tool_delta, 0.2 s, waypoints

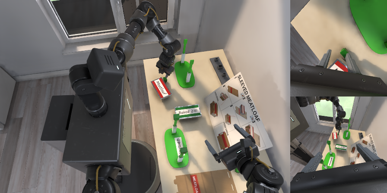R 237 719 234, -25 52 82, 88 -23 41, 110. L 55 1116 810, -8 98 15, 76 16 -63, 46. Camera 1183, -6 87 49, 100 6 0

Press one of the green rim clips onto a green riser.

R500500500 L502505499497492519500
